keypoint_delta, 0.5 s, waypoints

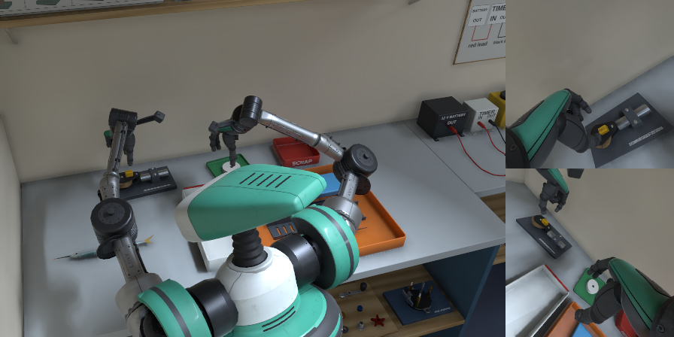R -51 952 1330, 0 100 1, -57 0 82, 72, tips 15 3 124, 24 90 126, 6 91 125, -10 40 66, -22 39 60. L -340 994 1366, 1 100 1, 39 0 -92, 27, tips 15 -17 124, 15 -75 125, 6 -44 74, -10 -40 66, -21 -39 60. Base. Camera 1113, 2 60 80, 100 -3 0

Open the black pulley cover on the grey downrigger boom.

R500500500497500504503500496t500500500i500500500m500500500r500501500l500500500 L497546493495500511503500490t501491500i500508500m500500500r500500500l500500500 B500500500
